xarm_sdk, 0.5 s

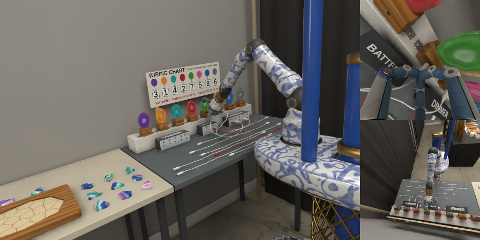R 733 -80 927, 68 -5 -73, 28 -90 33, 1, tips 0 -9 133, 5 3 129, -8 6 133. Base. Camera -492 943 1347, 81 -52 -26, -56 -82 -11
arm.set_servo_cartesian([733.3, -79.6, 926.8, 156.0, -36.7, 32.2])
arm.set_gripper_position(3)
arm.move_thumb(0.0, -8.9, 132.7)
arm.move_index(4.7, 3.3, 129.4)
arm.move_middle(-8.1, 6.1, 133.1)
base.move(0.0, 0.0, 0.0)

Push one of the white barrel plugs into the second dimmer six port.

arm.set_servo_cartesian([686.3, -82.6, 952.5, 156.8, -36.3, 25.0])
arm.set_gripper_position(253)
arm.move_thumb(0.0, -28.7, 132.6)
arm.move_index(24.4, 14.3, 132.7)
arm.move_middle(-26.4, 15.3, 132.6)
